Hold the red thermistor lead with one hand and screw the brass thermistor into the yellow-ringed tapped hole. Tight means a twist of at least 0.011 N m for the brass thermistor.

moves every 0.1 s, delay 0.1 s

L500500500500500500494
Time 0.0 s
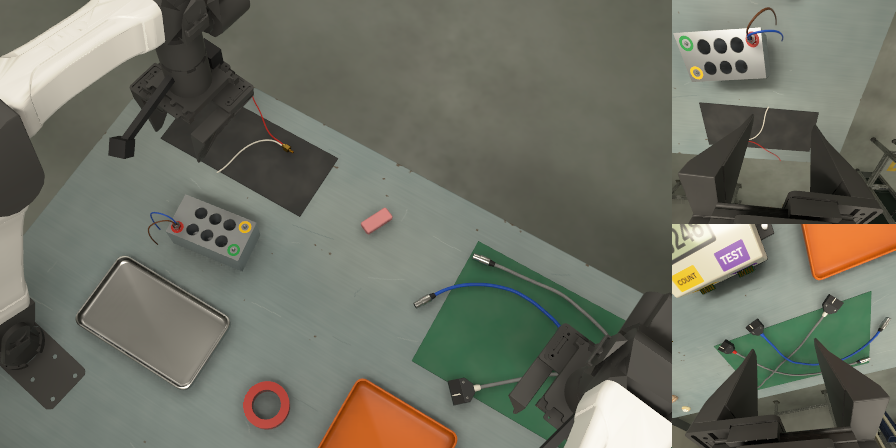C570 R561714264498600499423500564075 L446718359500600499423500564075

L502501501499503499500
L506501502498508496489
L513503504497515493500
L519504504496522489492
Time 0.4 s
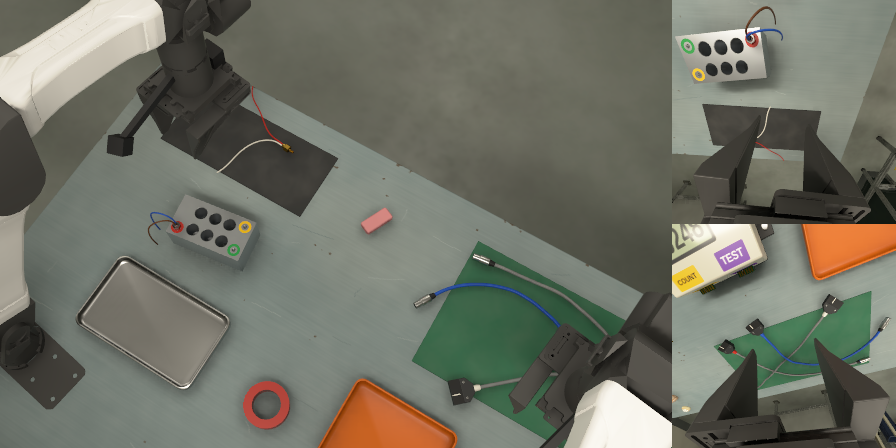C570 R561714264498600499423500564075 L448718359502600498427503568058

L521505506495526487500
L523505506495529485500
L525505506496529484500
L526506505497530483500
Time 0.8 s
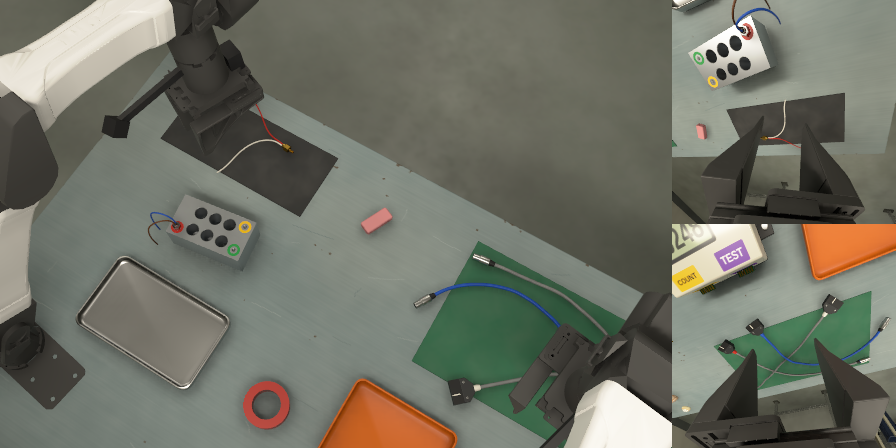C570 R561714264498600499423500564075 L453720361514599491447515584050

L526506505498529483500
L525507506498529482500
L525507506500529482500
L526508506501528481500
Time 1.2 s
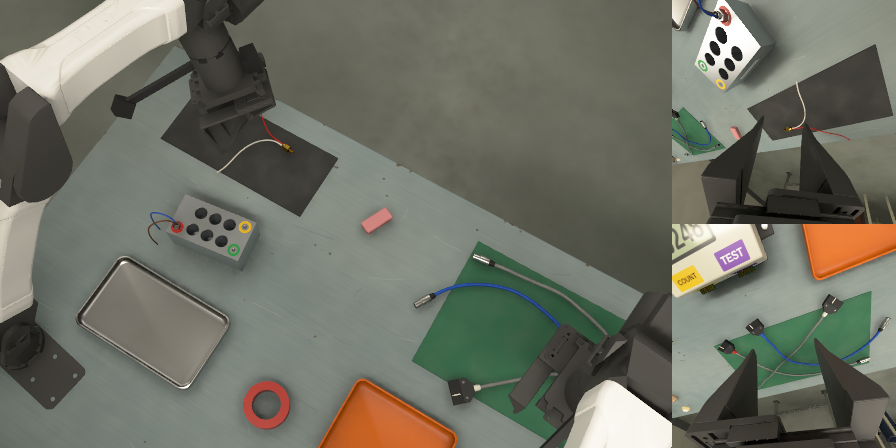C570 R561714264498600499423500564075 L462722363530593480487525596050

L524509507503527480500
L525510506503527479493
L525511506504526478500
L524512506505525478491
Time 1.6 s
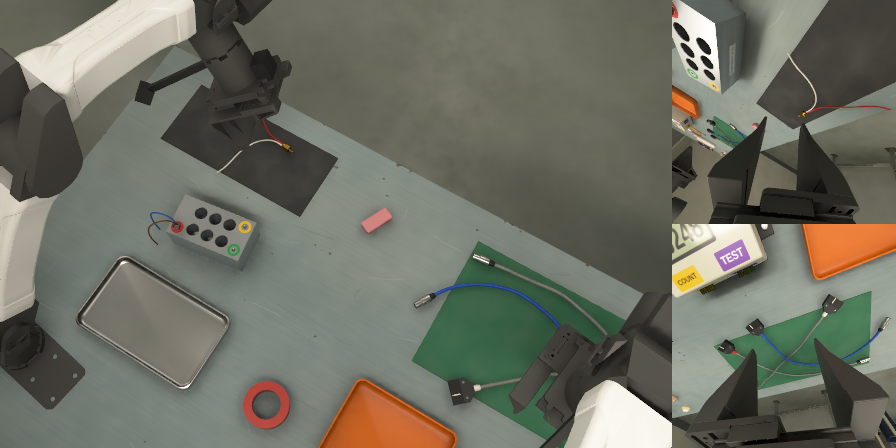C570 R561714264498600499423500564075 L471725365543586471524520595043

L523513506506524477500
L523514505507523477496
L520513504506521479500
L517511503505517483500
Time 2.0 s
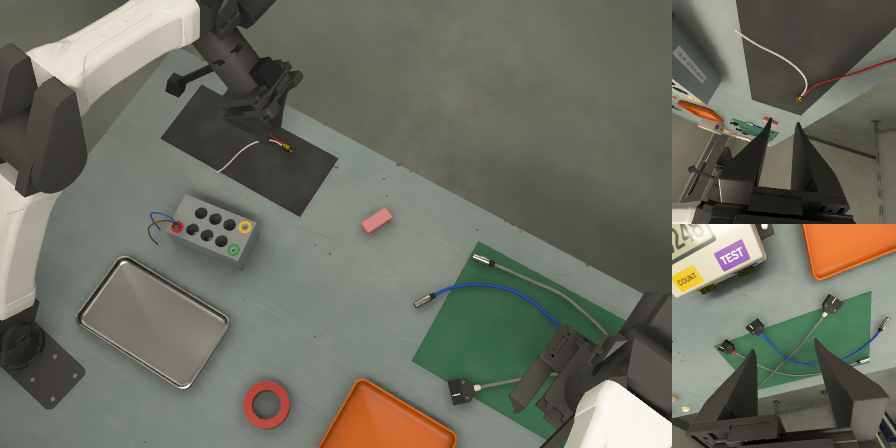C570 R561714264498600499423500564075 L479728368555575464553502585030

L511509502503511489500
L505506501501506494500
hold
hold
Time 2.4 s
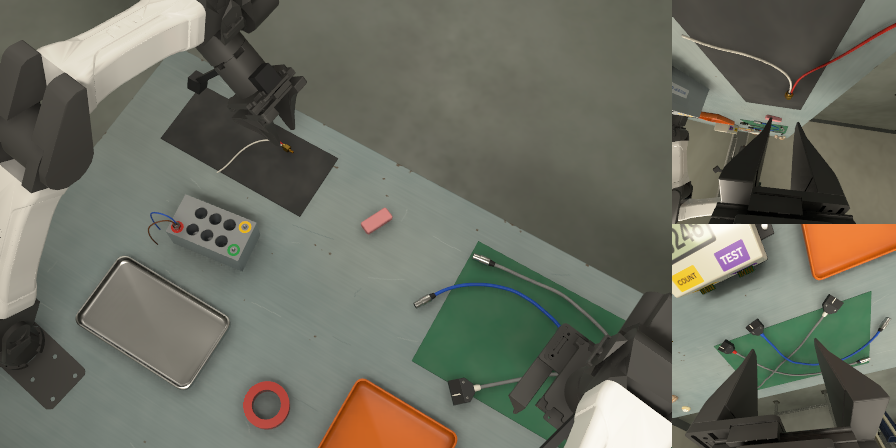C570 R561714264498600499423500564075 L482730368560569460563491577030

L500503500499500500497
L501508500
L501514500499500499497
L501518500499500499500
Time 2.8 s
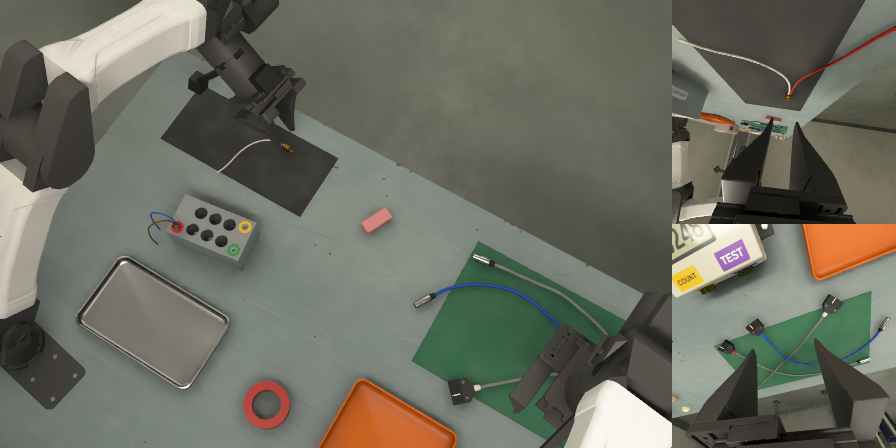C570 R561714264498600499423500564075 L482731368560569459563491577026

L501521498
L501519499
L500517500499500500500
L500513500
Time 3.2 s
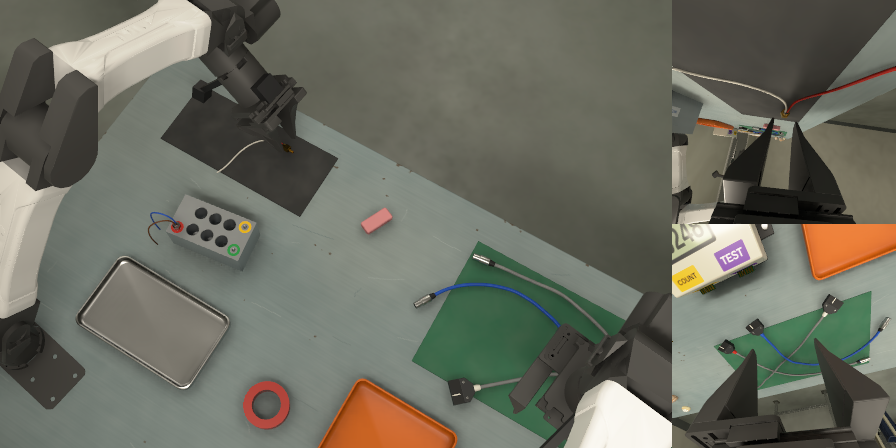C570 R561714264498600499423500564075 L483737368560569459563491577026

L501510498
hold
hold
L500504499
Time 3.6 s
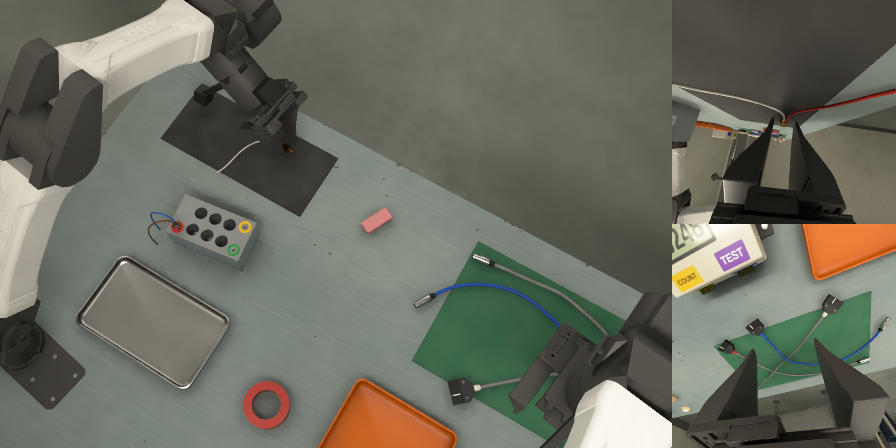C570 R561714264498600499423500564075 L483740368560569459563491577026

hold
L500503498499501500496
hold
L500503498498502499494
hold
L501502498499501500493
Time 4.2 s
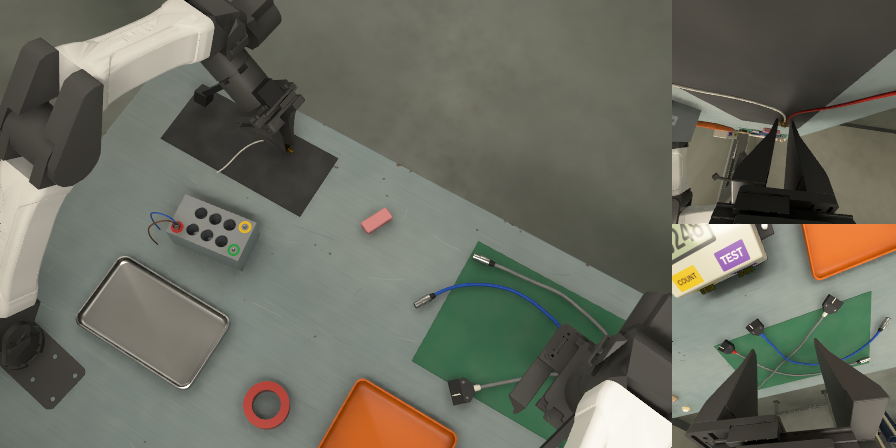C570 R561714264498600499423500564075 L483740368560569458564491577016

hold
L500503500499500500497
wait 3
L501493499
L501482499500499501500
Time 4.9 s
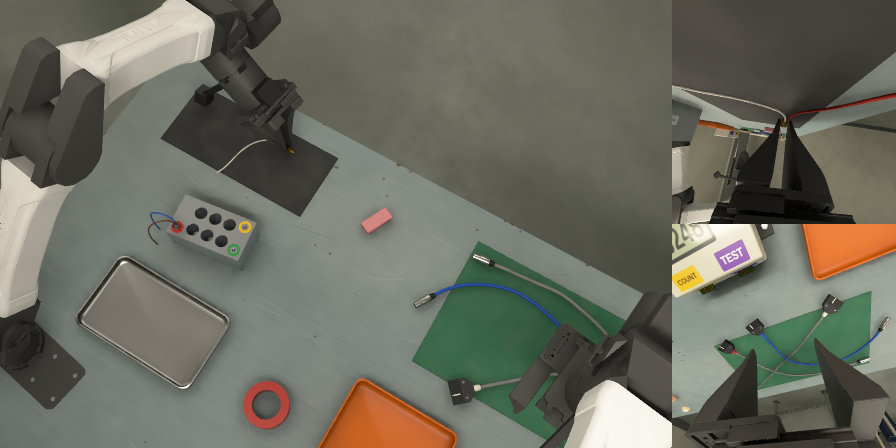C570 R561714264498600499423500564075 L483740368560568457564491576010

L500467499504494505500
L499454498509488509500
L499446494512480511500
L497446491511474512500
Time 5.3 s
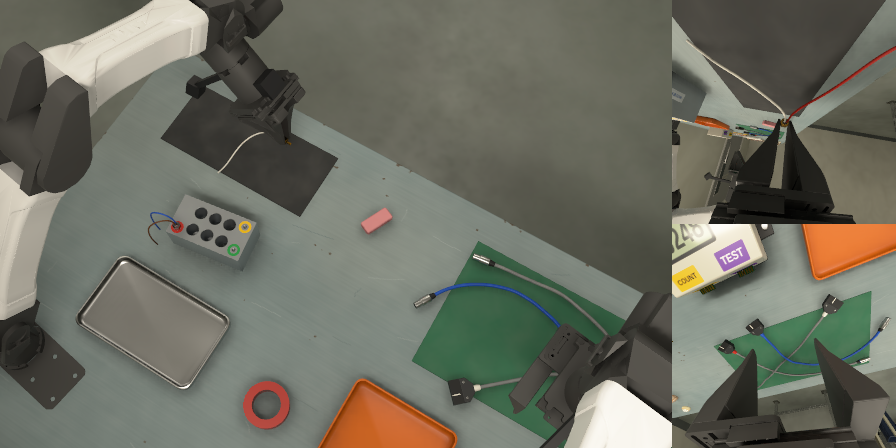C570 R561714264498600499423500564075 L483732368558573463560493579010

L495454488509468511500
L493463487507465510500
L492472485503463509500
L493479483499463507500
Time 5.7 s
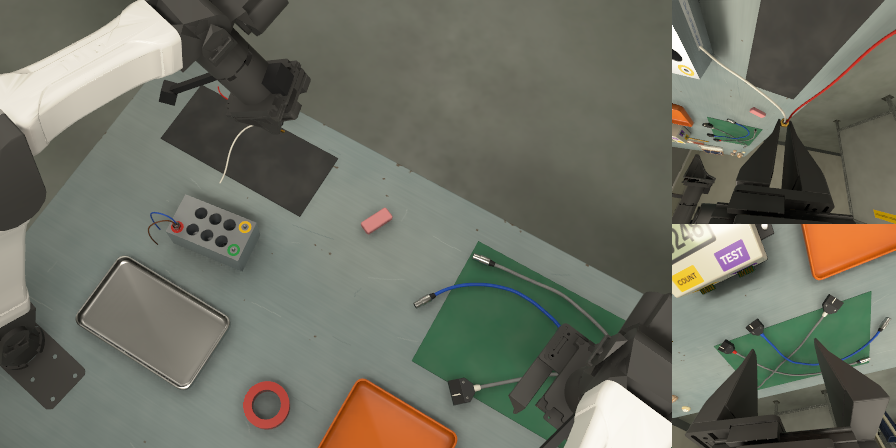C570 R561714264498600499423500564075 L482715364555583491532490594010

L493483483497463506500
L493485483497463505500
L493487483496463506500
R499499500501500500493 L492490482493463506500
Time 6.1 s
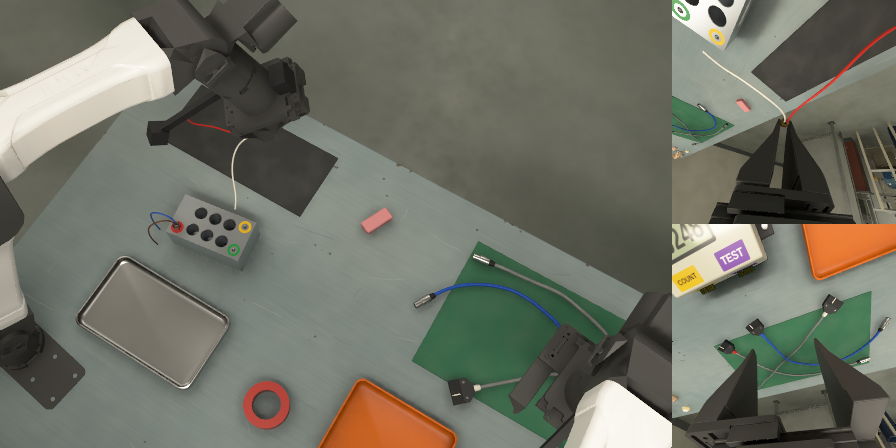C570 R561714264498600499423500564075 L479709357545588513484494599010

R492497503503502498500 L491491482490464506500
R482493507507503495486 L493492483488465505500
R470486512512506490500 L494496483486465505500
R459481517517507487486 L494499483485466506500
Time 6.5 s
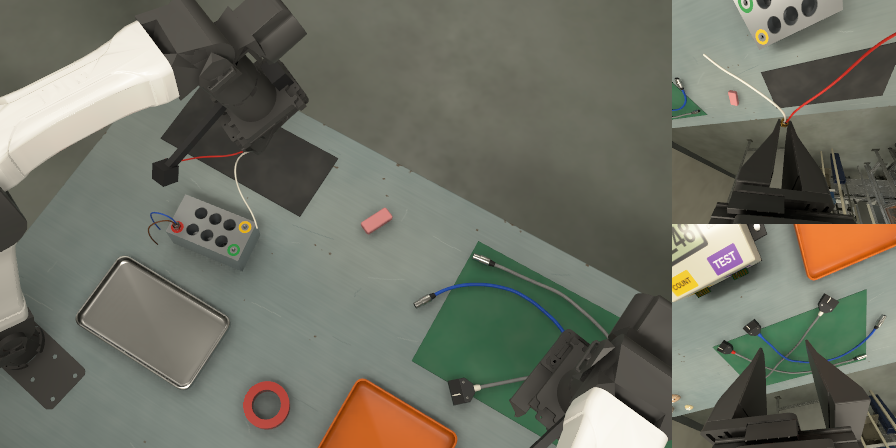C570 R557713266502600503425499566054 L476707351532593518445503583010

R452479518519508485500 L493501482485466506500
R450480517520509486500 L494500482484466506500
R448482517522510490500 L494500482483466505500
R446484517525510495500 L494500484481467504500
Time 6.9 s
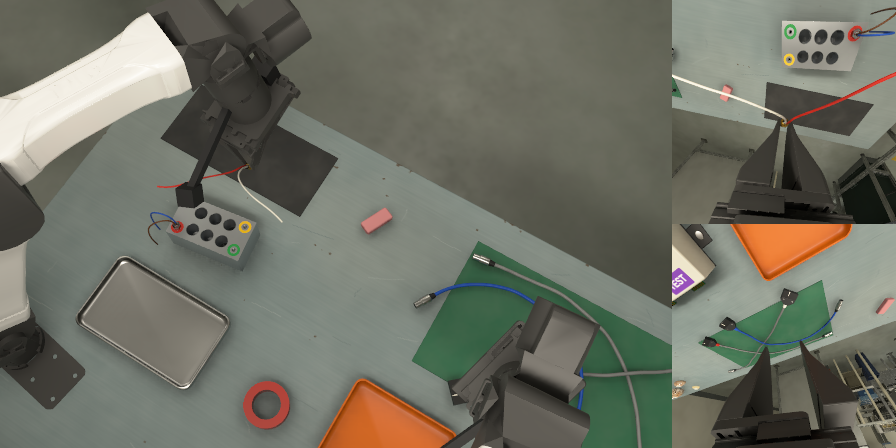C570 R542706272519595526430495571040 L474707345520597510416511553010

R446486517528509498500 L493501485480467503500
R446487517529509500500 L493501486479467502500
R447489517529508503500 L494503486479468503500
R448492517528508506500 L493504486479468503500
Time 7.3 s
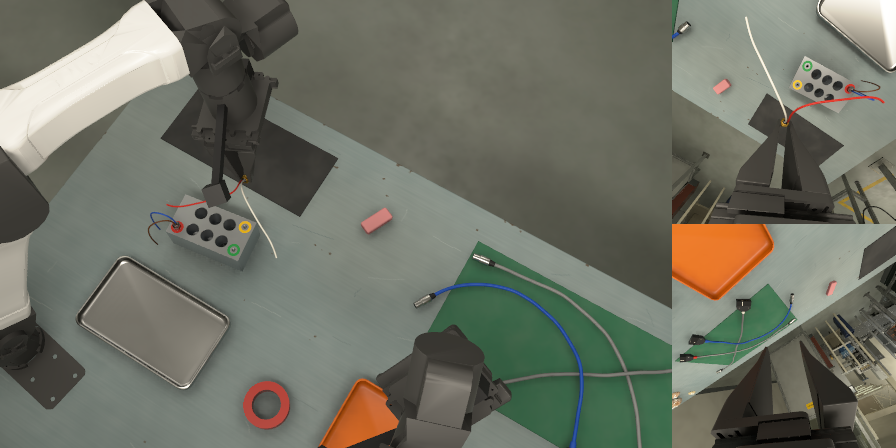C570 R526702278524583550437475573040 L472706341517598497403517519010

R450495516527506509500 L494502487480469501500
R451498516527505511500 L494500489481470499500
R452498516527504513500 L494499490482472497500
R453499516527504515500 L495498491484474497500
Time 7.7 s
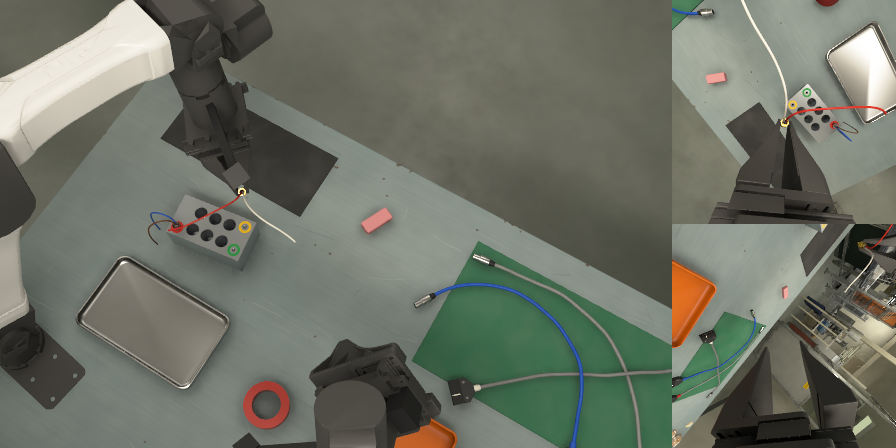C570 R506700284520562576447442562040 L470708336521595478404516475010

R454500515526503517500 L496499492485477497500
R456502514524501519500 L497499493487479497500
R456504513522499521500 L498499494489482497500
R457504513521498522500 L498499495490484498500
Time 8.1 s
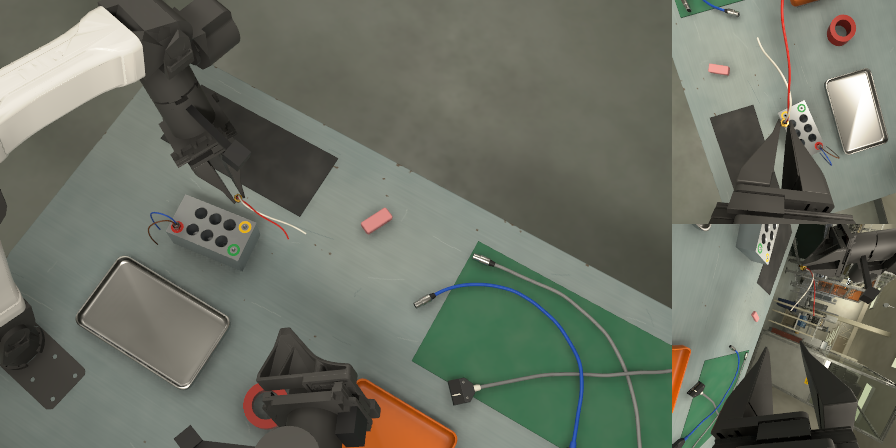C570 R490700289510541591464417542040 L469708333532590469415512448010

R458505513521497523500 L499499496492487498500
R459506513520497523500 L499499497494490498500
R466505510517497520500 L499499498496493499500
R474503507513498515500 L500498499497495499500
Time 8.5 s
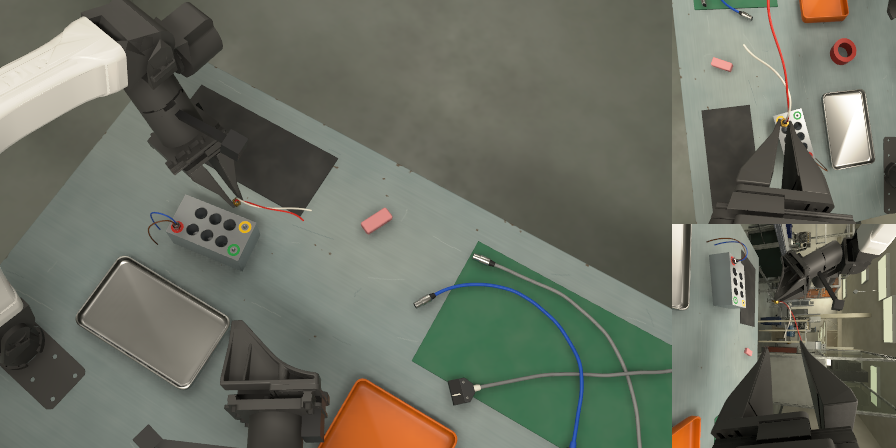C570 R477701293500522597486404522040 L468708332538587467423509436010

R484501503508499509500
hold
R497501500 L500499499
hold
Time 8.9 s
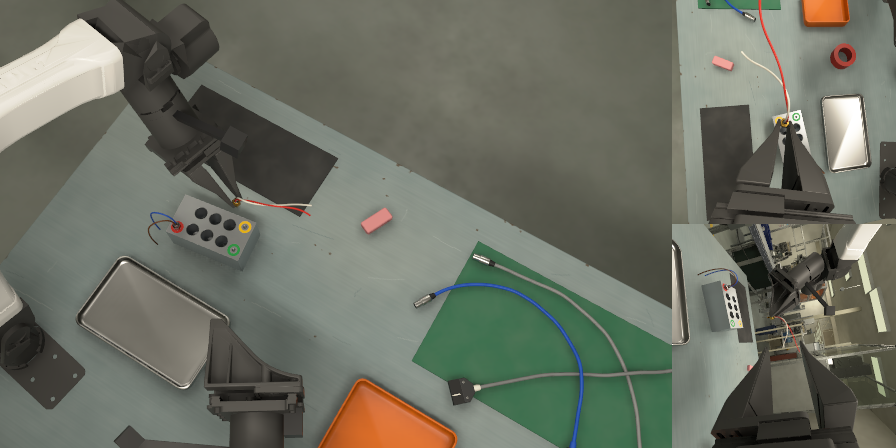C570 R470701295496511599499401511040 L468708332539586466426507433010

R500503499500500500500
hold
R499502499
hold
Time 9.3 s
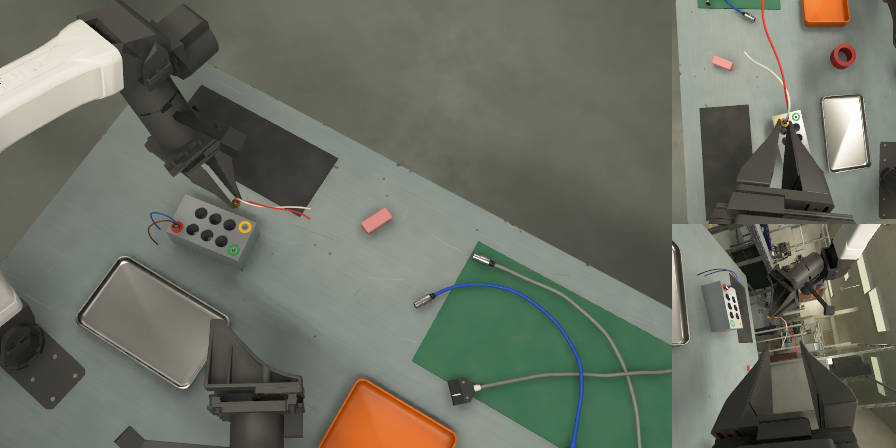C570 R470702295496510599499401510040 L468708332539586466426507433010

hold
hold
hold
hold
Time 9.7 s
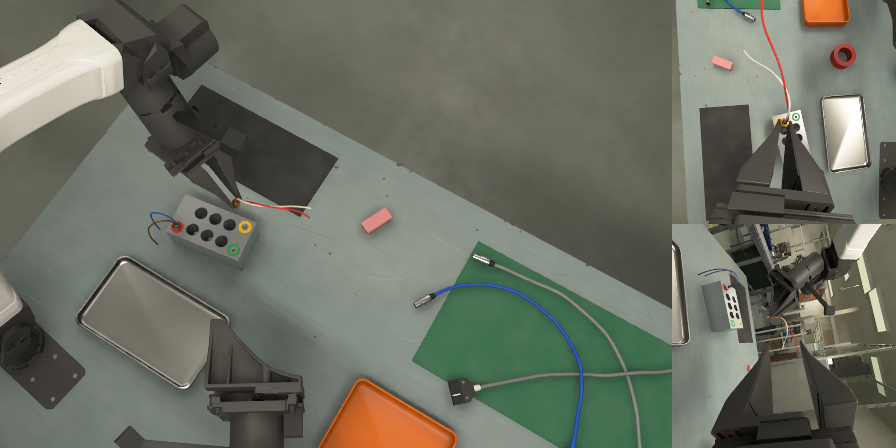C570 R470702295496511599499401510040 L468708332539586466426507433010

hold
hold
hold
hold
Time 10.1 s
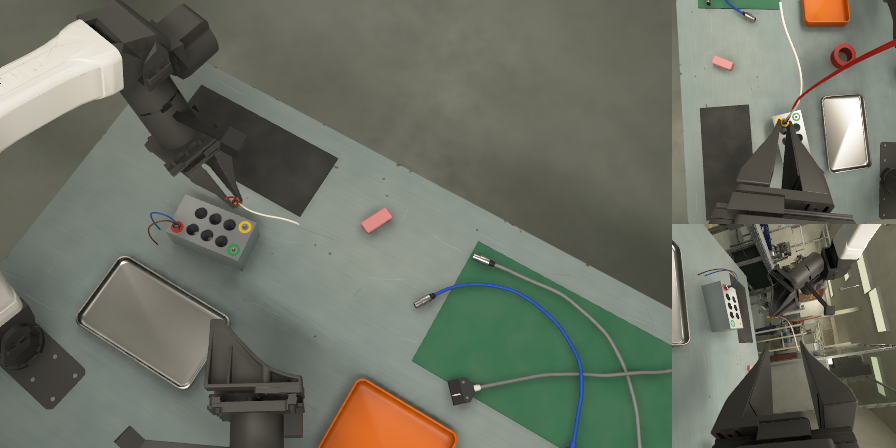C570 R470702295496511599499401510040 L468708332539586466426507433010

hold
hold
hold
hold
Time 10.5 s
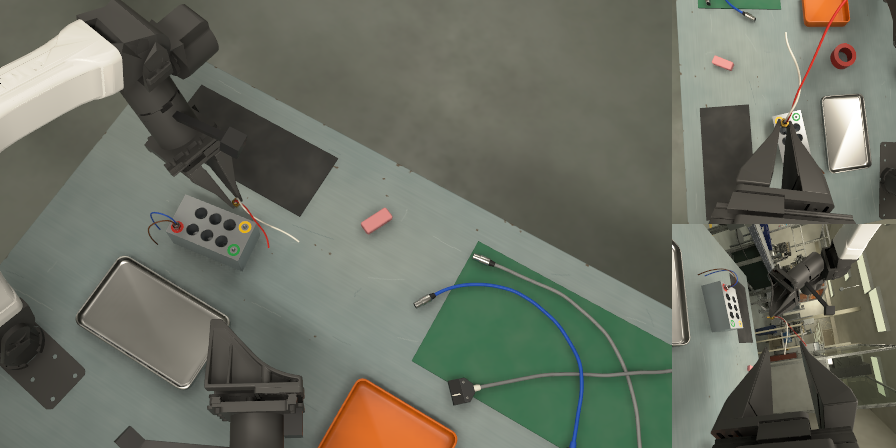C570 R470702295496511599499401510040 L468708332539586466426507433010

hold
hold
hold
hold
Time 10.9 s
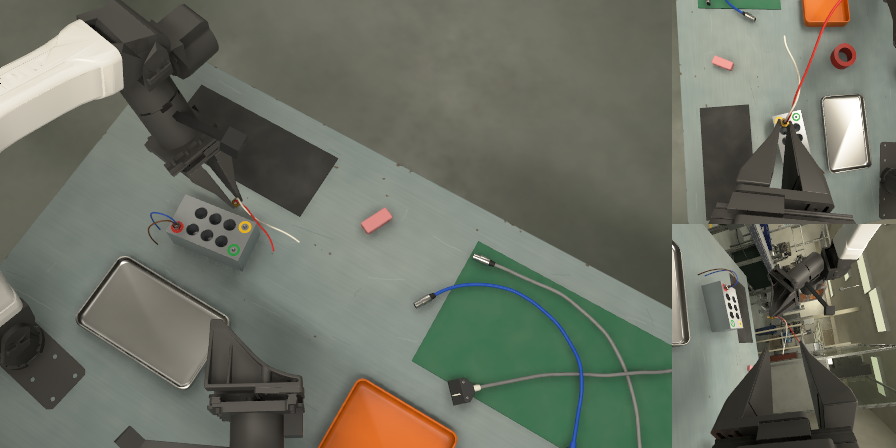C570 R470702295496511599499401510040 L468708332539586466426507433010

R505497507496502500491
R511493515492504499490
R519486527486507500500
R526479535482509500500
R529478540481510501500
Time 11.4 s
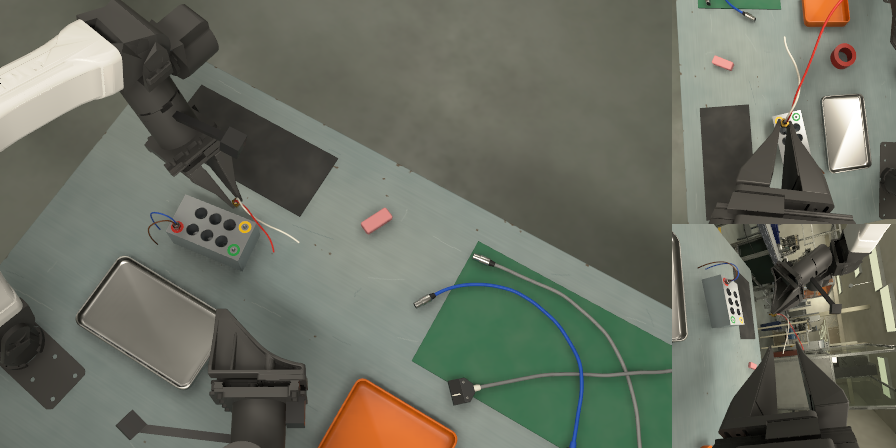C570 R473701299500519598498402519030 L468708332539586466426507433010

R527481539483509502500
R520492536488506502500
R513501530
R507505523
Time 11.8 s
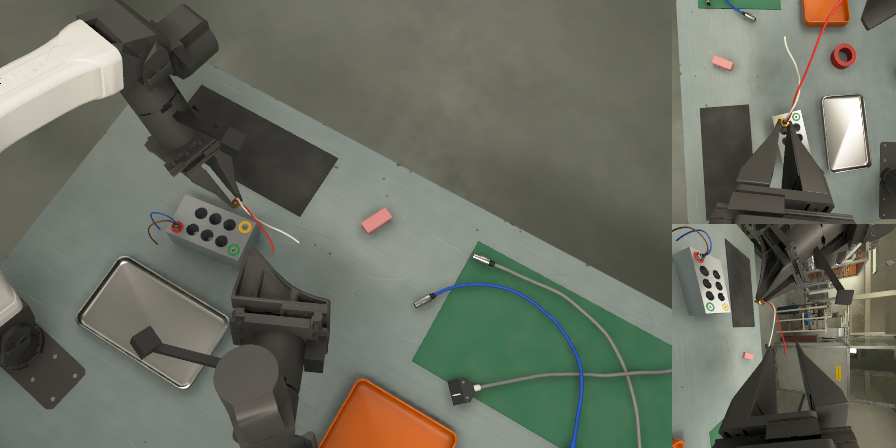C570 R481694313509538592501407538030 L468708332539586466426507433010

R504505516
R502502510500500500500
hold
hold
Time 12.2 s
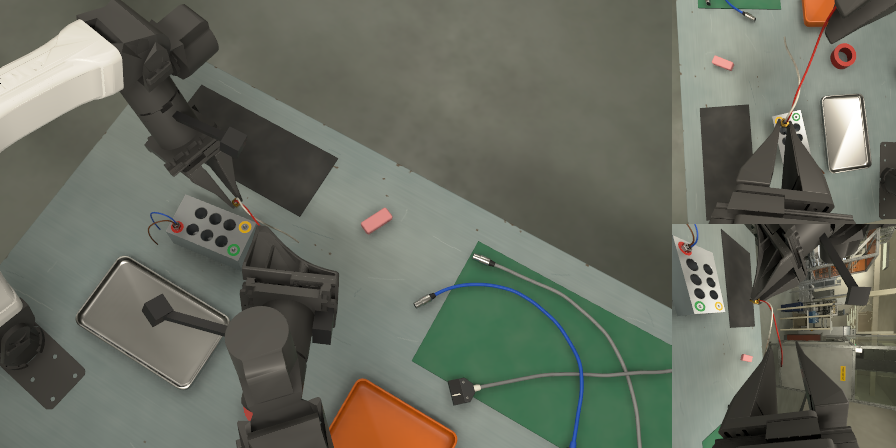C570 R483696319510540591502409540030 L468708332539586466426507433010

hold
R503503502500500500492
R505506502500499499470
R505506502
hold
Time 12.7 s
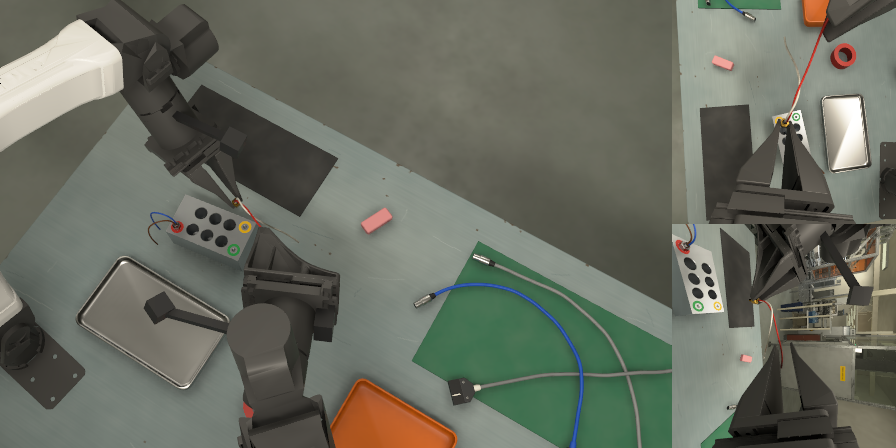C570 R483697319510540591502409540017 L468708332539586466426507433010

R501503500499500500500
hold
hold
hold
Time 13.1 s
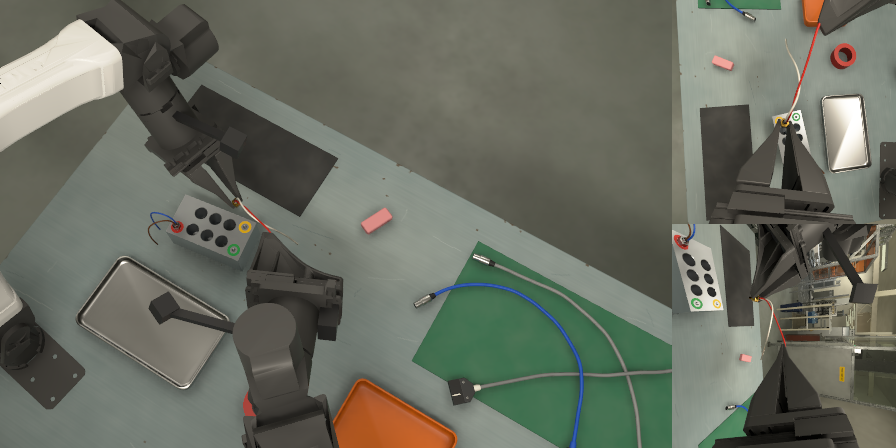C570 R484697319510540591501409540000 L468708332539586466426507433010

hold
R497506501501500500500 L500505500498500497500
R493512501503500499500 L500512500496501495500
R488519501506500499500 L500523499493502493500
R481525501508500498500 L500531499490503491500
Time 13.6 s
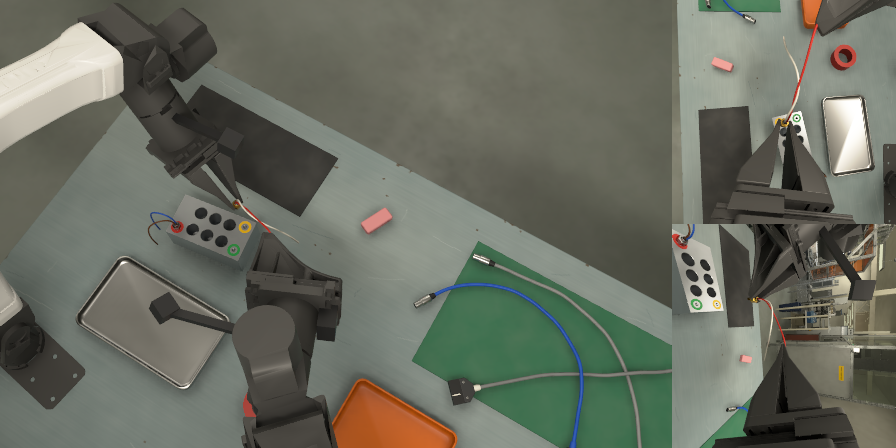C570 R483699320510538592501408538000 L468710332542583464426508433010

R478528501510499498500 L499536499489504491500
R478529502510500498500 L499535499490504491500
R479528501510500498500 L499529499
R478527501510500499500 L499523499
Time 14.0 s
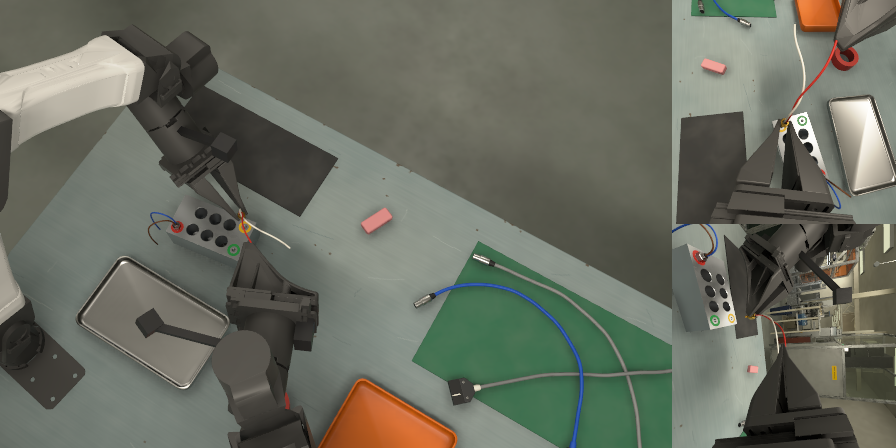C570 R476708320511528596500404528000 L468722332548574453424509436010

R481524500508500499500 L499516499498500499500
R485520500506500499500 L500511499
R491512500504500500500
hold
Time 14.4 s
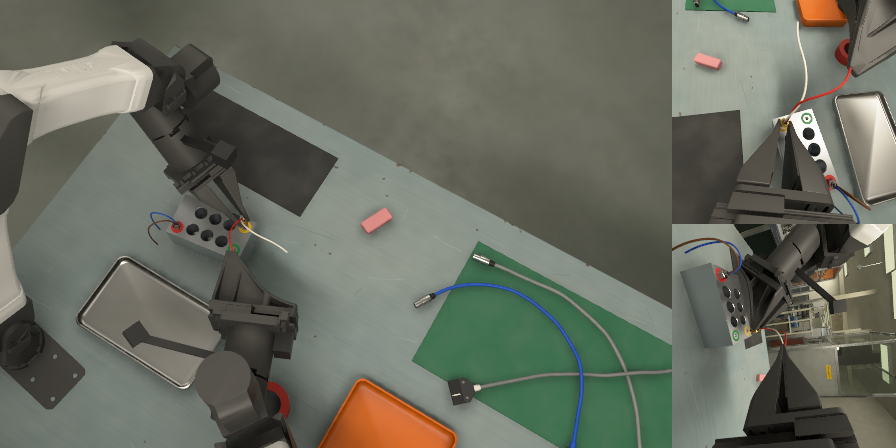C570 R470715320511519598499402520000 L468726332549573452424509436010

hold
R500503499500501499500
hold
hold
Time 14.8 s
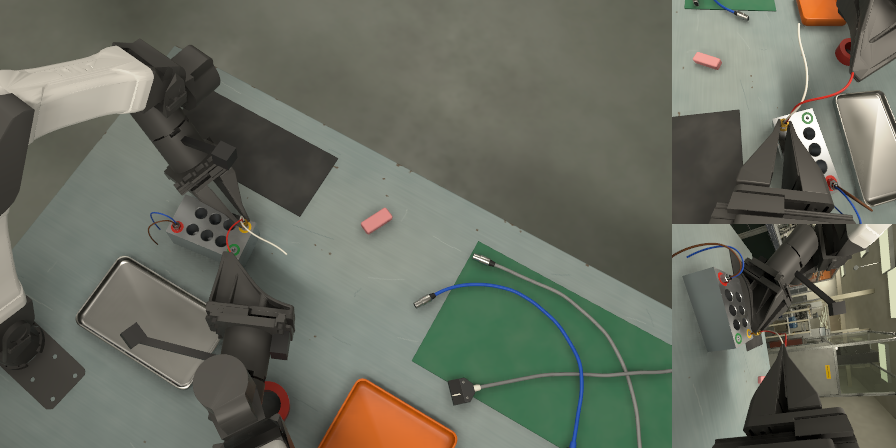C570 R469716321511517598500402517000 L468727332549573452424509436010

hold
hold
L499501499
L498501499500500500500
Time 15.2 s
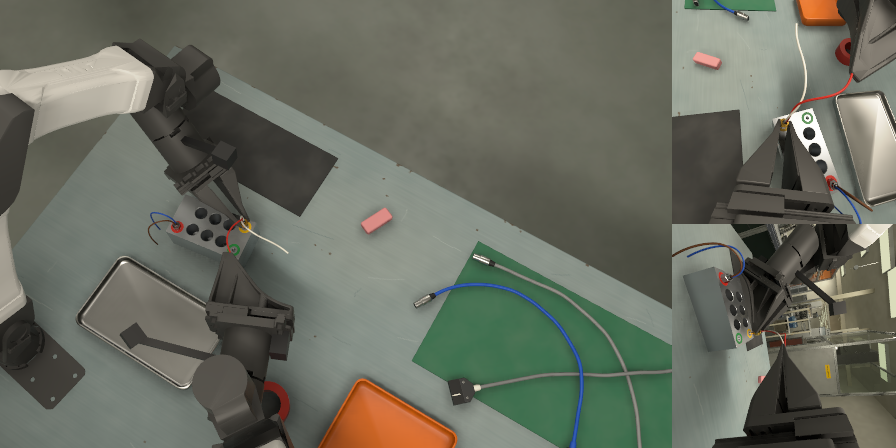C570 R469716321511517598500402517000 L468727332549573452424509436010

L498500499
hold
hold
L500499501
L500498502500500500500
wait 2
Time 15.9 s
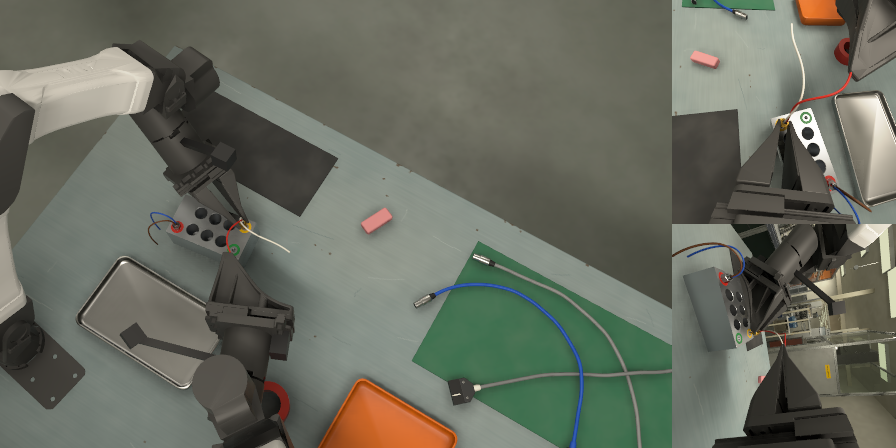C570 R469716321511517598500402517000 L468727331548573452424508436010

hold
hold
hold
hold
